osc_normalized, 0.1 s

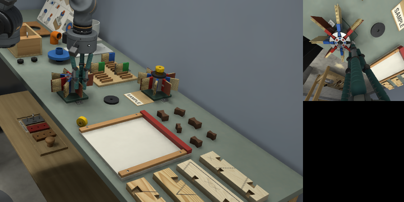R 420 -206 73, 0 0 -100, 100 -2 0, 15. Base. Camera -134 -1292 685, 56 68 -47, 81 -58 12

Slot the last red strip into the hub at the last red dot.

[0.000, -0.001, -0.002, 0.000, 0.000, 0.000, 0.61, 0.000, 0.000, 0.000]
